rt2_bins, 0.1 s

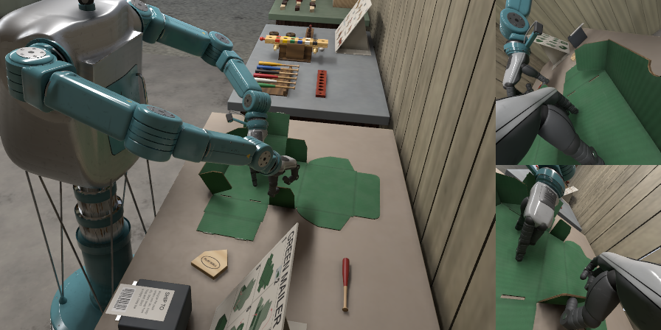R 581 3 63, 13 14 -98, 52 84 19, 27, tips 18 19 106, 16 77 108, 6 43 74. L 468 123 14, 2 -2 -100, -28 96 -3, 64, tips 16 11 123, 13 -91 127, 6 -45 64. Base. Camera 685 -1021 777, -17 83 -53, 98 22 3

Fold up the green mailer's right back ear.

0 129 137 126 130 128 123 184 128 128 128 128 128 128 128 128 128 128 128 128 128 128 128 123 128 128 128 128 128 128 128 128 128 128 128 128
